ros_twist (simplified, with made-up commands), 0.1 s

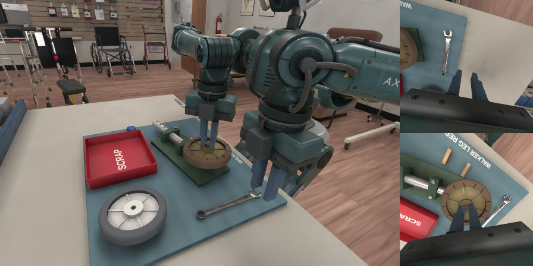R 409 154 109, 0 0 -100, -71 70 0, 12. L 418 358 135, 0 0 -100, 0 100 0, 22. Base. Camera 649 541 382, -42 -76 -48, -89 46 5

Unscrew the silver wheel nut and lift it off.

right_twist: {linear: {x: 0.000, y: 0.000, z: 0.000}, angular: {x: -0.03, y: -0.01, z: -0.02}}
right_gripper: {position: 0.022}
left_twist: {linear: {x: 0.000, y: 0.000, z: 0.000}, angular: {x: 0.00, y: 0.00, z: 0.00}}
left_gripper: {position: 0.022}
cmd_vel: {linear: {x: 0.000, y: 0.000}, angular: {z: 0.00}}
